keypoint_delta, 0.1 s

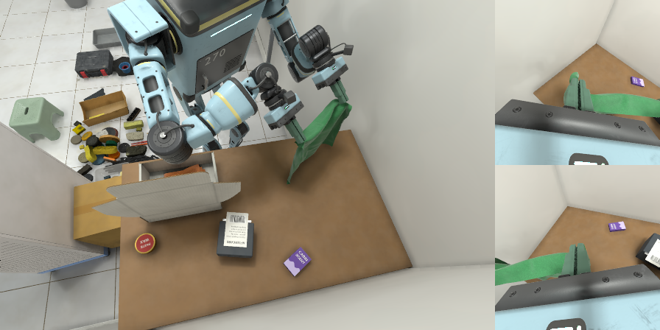R 187 608 380, 59 55 -59, -70 -2 -72, 2. L 348 609 540, 58 55 -60, -72 0 -69, 2. Base. Camera 901, 4 90 43, 100 -4 0

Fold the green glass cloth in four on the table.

R525525473500505507494505500 L526523473493505501500505507 B500500500
